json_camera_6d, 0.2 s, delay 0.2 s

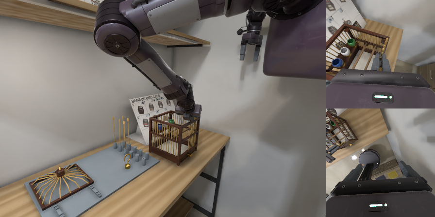R 463 -269 868, -4 96 27, 86 -10 50, 110. L 140 49 810, 26 45 86, 92 14 -36, 7. Base. Camera 487, 4 -96 -27
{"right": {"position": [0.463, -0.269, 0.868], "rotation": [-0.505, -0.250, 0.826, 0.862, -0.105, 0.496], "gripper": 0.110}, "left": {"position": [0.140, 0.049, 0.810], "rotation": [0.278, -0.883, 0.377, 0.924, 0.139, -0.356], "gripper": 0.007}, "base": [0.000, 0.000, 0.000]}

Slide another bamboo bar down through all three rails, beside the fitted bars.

{"right": {"position": [0.462, -0.269, 0.868], "rotation": [-0.505, -0.250, 0.826, 0.862, -0.105, 0.495], "gripper": 0.110}, "left": {"position": [0.140, 0.049, 0.810], "rotation": [0.279, -0.883, 0.378, 0.924, 0.140, -0.356], "gripper": 0.020}, "base": [0.000, 0.000, 0.000]}
